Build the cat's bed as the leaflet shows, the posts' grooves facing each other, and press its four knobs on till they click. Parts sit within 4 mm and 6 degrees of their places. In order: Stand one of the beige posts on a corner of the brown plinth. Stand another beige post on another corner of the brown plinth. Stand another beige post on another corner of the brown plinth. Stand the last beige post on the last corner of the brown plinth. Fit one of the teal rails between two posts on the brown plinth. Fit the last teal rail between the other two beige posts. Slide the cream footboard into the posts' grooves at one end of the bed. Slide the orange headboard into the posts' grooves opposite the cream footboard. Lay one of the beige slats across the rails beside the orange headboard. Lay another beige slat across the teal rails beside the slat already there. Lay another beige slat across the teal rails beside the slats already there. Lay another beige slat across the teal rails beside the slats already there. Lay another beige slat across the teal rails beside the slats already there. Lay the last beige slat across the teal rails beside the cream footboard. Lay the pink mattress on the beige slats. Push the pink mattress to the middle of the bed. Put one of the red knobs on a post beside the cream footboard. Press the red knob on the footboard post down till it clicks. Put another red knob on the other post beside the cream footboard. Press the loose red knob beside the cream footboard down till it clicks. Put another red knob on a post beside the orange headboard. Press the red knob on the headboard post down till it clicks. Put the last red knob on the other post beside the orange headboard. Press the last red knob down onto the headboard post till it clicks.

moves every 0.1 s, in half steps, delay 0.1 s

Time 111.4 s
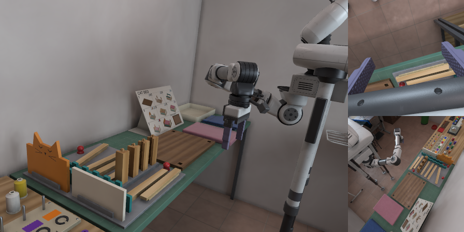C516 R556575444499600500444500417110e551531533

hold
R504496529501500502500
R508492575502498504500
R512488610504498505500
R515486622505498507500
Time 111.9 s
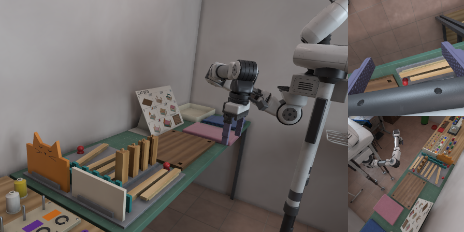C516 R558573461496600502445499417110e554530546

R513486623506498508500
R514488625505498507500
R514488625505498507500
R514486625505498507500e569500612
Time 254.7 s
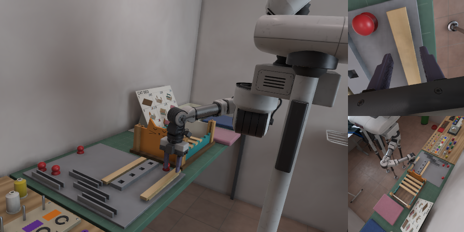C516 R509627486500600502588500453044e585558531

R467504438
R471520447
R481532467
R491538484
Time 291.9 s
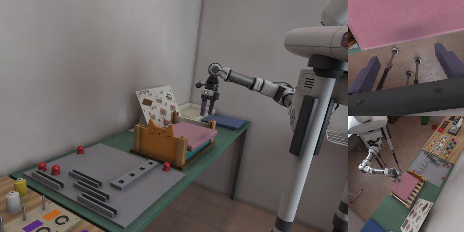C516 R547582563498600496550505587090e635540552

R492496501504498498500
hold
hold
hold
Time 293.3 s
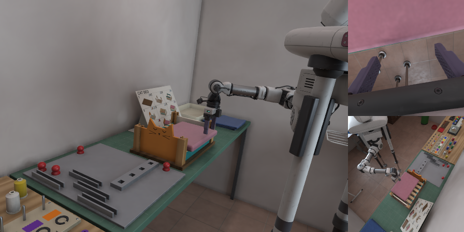C516 R558609557500600501548499588090e648552551

R508572494
R489546505
R476520515
R469504515
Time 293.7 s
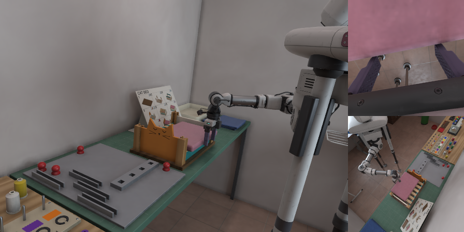C516 R556619557501600500548499588090e646557551

R468502516
R466502517
R468500516
R469500515
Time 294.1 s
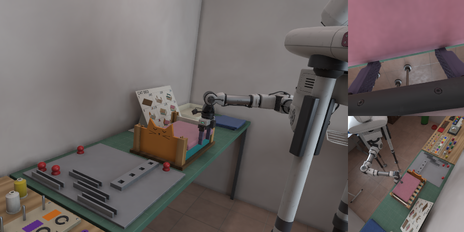C516 R549619561501600500548499588090e640557552

R471500514
R478500514
R482500510
hold
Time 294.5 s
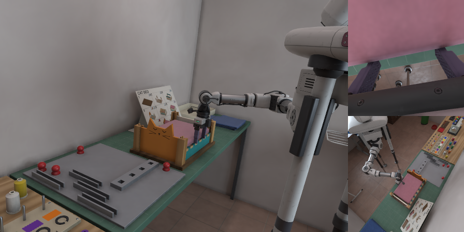C516 R545619563501600500548499588090e635557553

hold
R506498498
R508494494e514504498
R508494494
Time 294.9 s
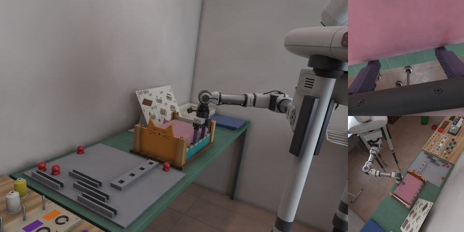C516 R546619563500600500548500588090e635557553

R504498498
hold
hold
R500478500
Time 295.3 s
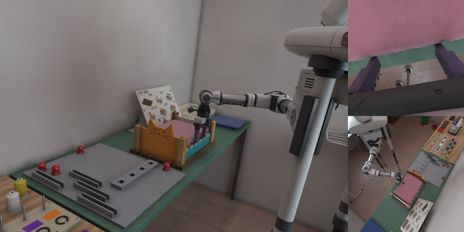C516 R546618562500600500548500588090e636557553

R500452500
R495428493
R489416483500500500462
R470416461
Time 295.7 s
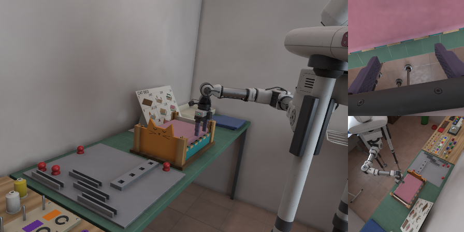C516 R544602560500600501548499588090e635550553

R452426438
R438444420
R431462410
R428478407e420488495
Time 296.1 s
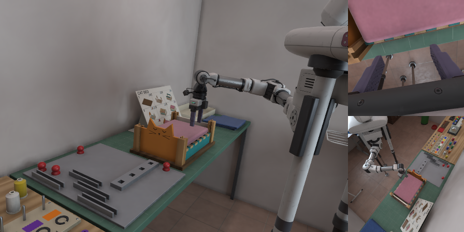C516 R532592544500600501548499588061e622542553

R428486407e414494491
R427494405
R427500405
R430514406
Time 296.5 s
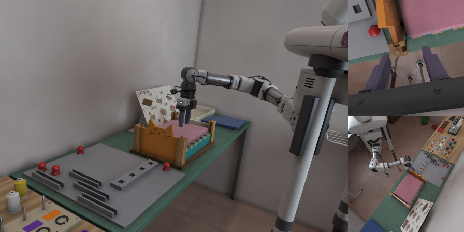C516 R516590524500600501548499588052e602540550

R432530412
R448552433
R469574457
R485594480
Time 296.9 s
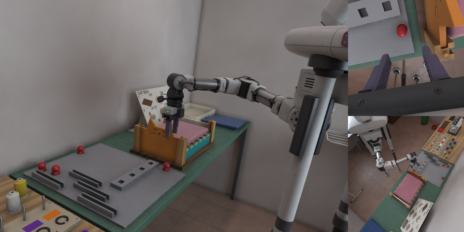C516 R505600509500600501548499588052e588544545

R496608495
R500598500
R502574499e503544501
R502538499
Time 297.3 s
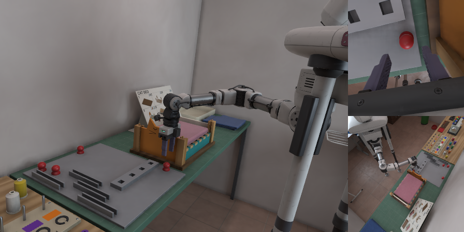C516 R505621508500600500548500588052e587555545

R500512500
hold
hold
R501522502
R501544502
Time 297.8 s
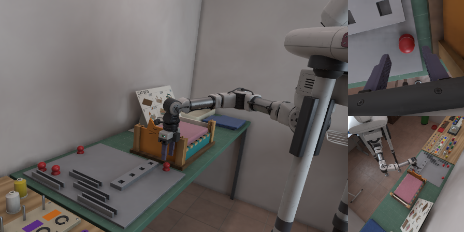C516 R504623508500600500548500588052e587557545

R500552500
R500548500
R502542499
R500534500
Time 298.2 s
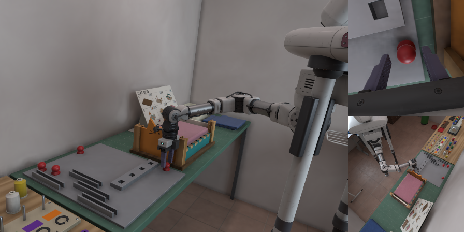C516 R505634508500600500548500588052e586562544

R500518500
R500506500
hold
R500500500500500500460
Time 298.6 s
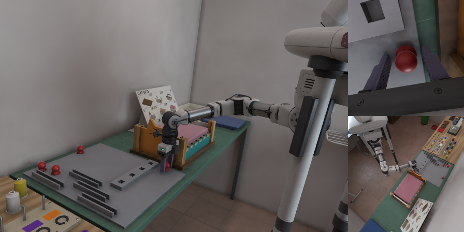C516 R505637508500600500548500588052e586563544

R500500500500500500460
R500498500500500500460
hold
R500500500500500500462
hold
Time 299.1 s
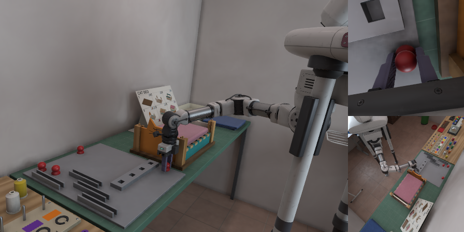C516 R505637508500600501548500588032e586563544

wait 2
R500476500
R500448500
R501420502
R501404502
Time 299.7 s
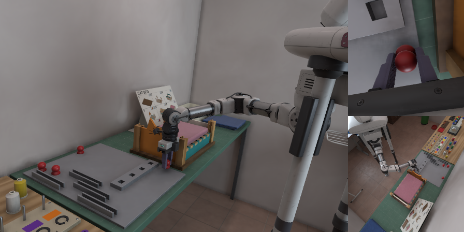C516 R505630508500600501548500588032e587558545

R502390504
R508386509
R530394529e533452512
R550410551e559464521
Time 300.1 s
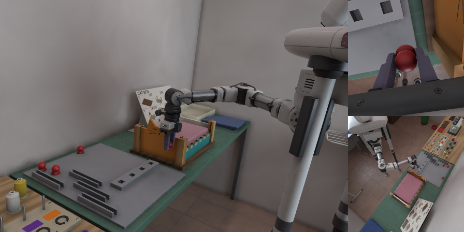C516 R506606510500600501548500588032e591546546

R566432568
R575452579
R578466586
R578476593
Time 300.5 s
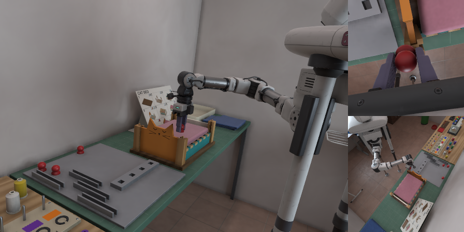C516 R521592525500600500548500588032e610541552

R576480596
R574484597
R570486598
R567486602
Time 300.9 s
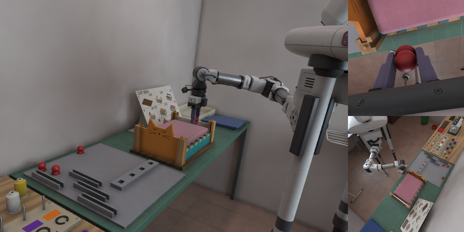C516 R538588546500600500548500588032e629540553

R563484603e557504495
R562484604e548506495
R559486608
R555488609
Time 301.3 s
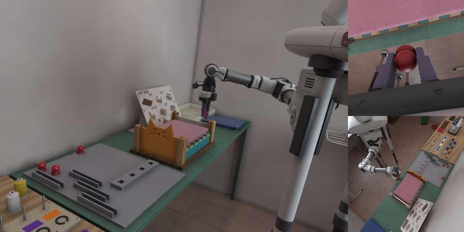C516 R551584569500600500548500588032e640541552

R551494611
R548500612
R543516608
R536534595
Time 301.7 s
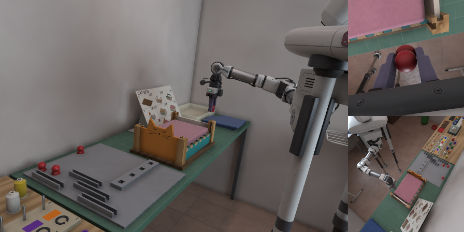C516 R562583593500600500548500588032e641541551

R522546567
R510550535
R501534513
hold
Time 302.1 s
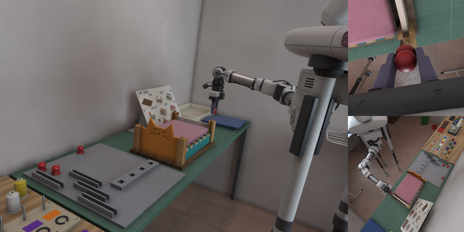C516 R567593605500600500548500588032e639545552

R500500500
hold
R500502500
R498516501
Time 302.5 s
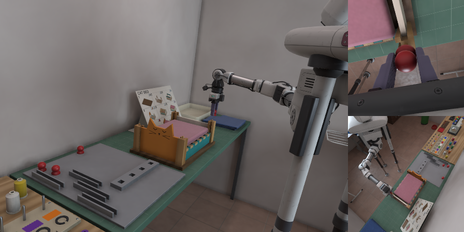C516 R567593606500600500548499588032e639545552

R498528501
R500532500
R500528500
R500522500
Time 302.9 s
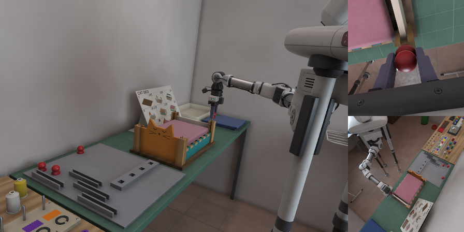C516 R567599606500600500548500588032e640549552

R499518498
R499512498
R500504500
hold
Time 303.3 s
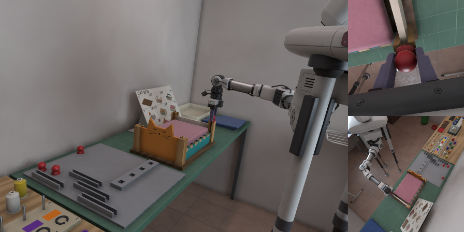C516 R567602606500600500548500588032e640550552

hold
R500500500500500500510
hold
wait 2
R500498500
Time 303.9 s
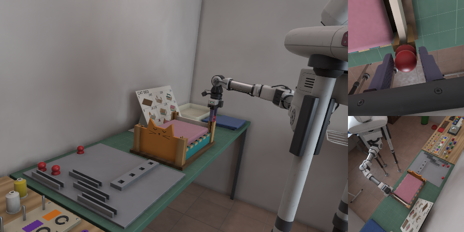C516 R567602606500600500548500588042e640550552

R500482500
R500462500
R500456500
R498460501
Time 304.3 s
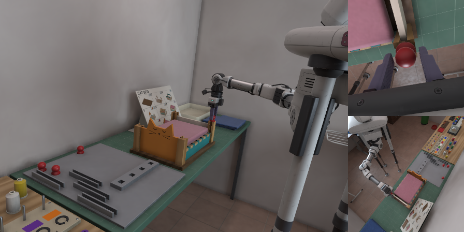C516 R567597606500600500548499588042e639546552

R498478501
R500494500
hold
R500500500500500500460
R500500500500500500460
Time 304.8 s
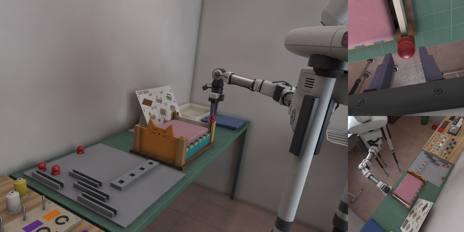C516 R567593606500600500548500588042e639545552

R500500500500500500460
hold
R500500500500500500465
hold
hold
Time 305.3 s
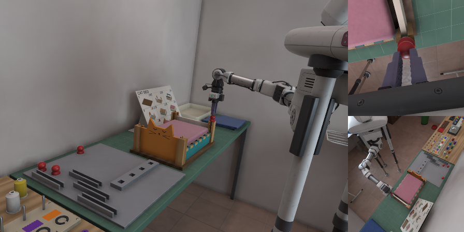C516 R567593606500600500548500588000e639545552

hold
R500504500
R500510500
R501514502
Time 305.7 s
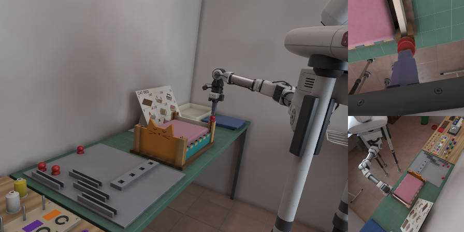C516 R567593606500600500548500588000e639545552

R501514502
R500522500
R500528500
R501530502
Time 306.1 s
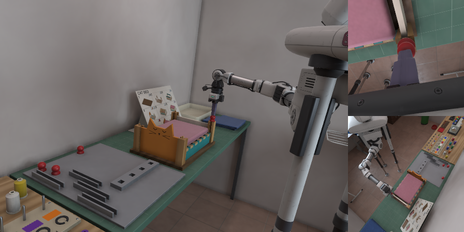C516 R567594606500600501548499588000e639546552

hold
hold
R503504501
R501474502499498498540
R497434503499486498540
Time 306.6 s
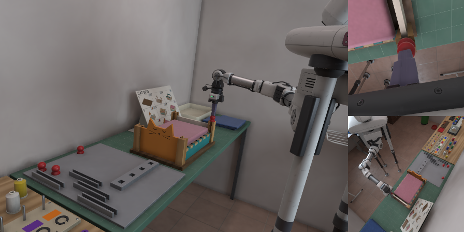C516 R567592606501600501547499588000e639545552

R495408504498470494540
R491430508496450491540
R486464513497432488540
R487490514499424487527
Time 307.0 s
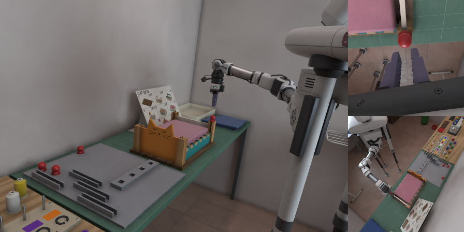C516 R565578607505600500521499598032e630536552

R489500515499424487500
R487510516502424488500
R485516517503422488500
R485518517506422489500
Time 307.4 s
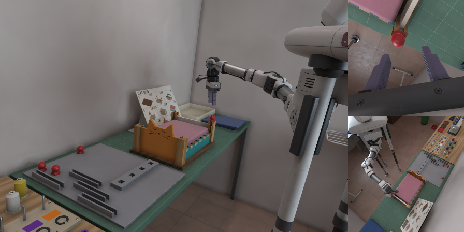C516 R562579611514599505464500593052e624535552

R484516520509424490500
R484516520511424491500
R482516519511424491500e515508500
R482520519510424493500e522514501
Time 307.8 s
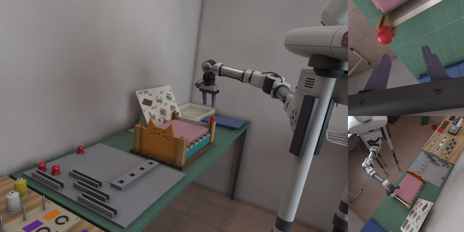C516 R559582615515597521419500558052e625536552

R480526519511424495500e529520503
R477542518514424498500e536528504
R478558516513428499500e538532501
R485566511509448501500e528538504
